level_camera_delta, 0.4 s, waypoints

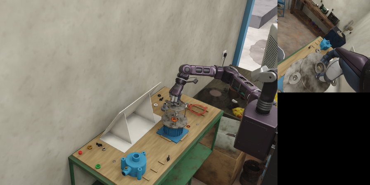R 266 1002 1448, 0 100 -3, -55 -2 -83, 35, tips 12 14 104, 20 62 105, 6 61 105, -8 35 47, -18 35 43. Base. Camera 1238, 2 54 84, 100 -5 0

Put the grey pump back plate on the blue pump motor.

R500546500500500500485t501519496i499490498m500492498r500499500l501499501
